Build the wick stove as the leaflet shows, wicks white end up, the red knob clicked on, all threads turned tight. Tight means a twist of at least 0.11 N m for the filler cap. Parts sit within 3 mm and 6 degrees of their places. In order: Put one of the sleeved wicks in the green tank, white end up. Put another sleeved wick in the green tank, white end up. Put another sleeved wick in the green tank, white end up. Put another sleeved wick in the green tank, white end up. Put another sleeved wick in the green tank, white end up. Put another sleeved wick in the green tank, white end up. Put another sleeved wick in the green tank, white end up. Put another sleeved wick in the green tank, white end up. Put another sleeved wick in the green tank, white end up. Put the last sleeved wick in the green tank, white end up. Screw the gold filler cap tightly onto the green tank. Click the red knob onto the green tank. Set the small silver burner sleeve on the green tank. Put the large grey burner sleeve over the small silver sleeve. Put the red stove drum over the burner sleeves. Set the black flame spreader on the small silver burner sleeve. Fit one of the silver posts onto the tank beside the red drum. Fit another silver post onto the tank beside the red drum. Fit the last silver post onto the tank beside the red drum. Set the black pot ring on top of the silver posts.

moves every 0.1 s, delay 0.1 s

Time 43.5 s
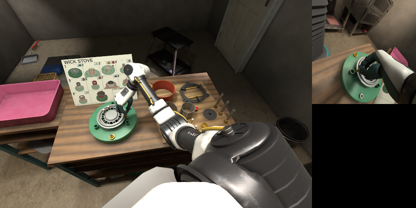C552 R449649358494600494417492444000t516542624i524554625m505556625r490543556l478542551e508614309 E461552

R433494508501516499500
R436499505502515499500
R445506501503513499500
R461512499503509500500
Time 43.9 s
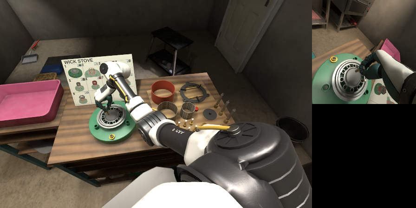C552 R425649361495600496408494462000t516542624i524554625m505556625r490543556l478542551e490606308 E461552

R478513498502506500500
R492508499
hold
R501499499
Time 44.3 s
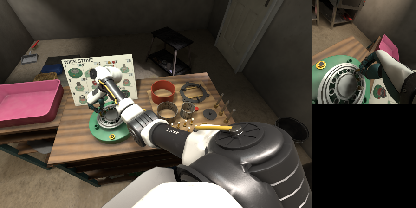C552 R420652361495600497406495466000t516542624i524554625m505556625r490543556l478542551e486604307 E461552

hold
R500499499501500500500
hold
hold
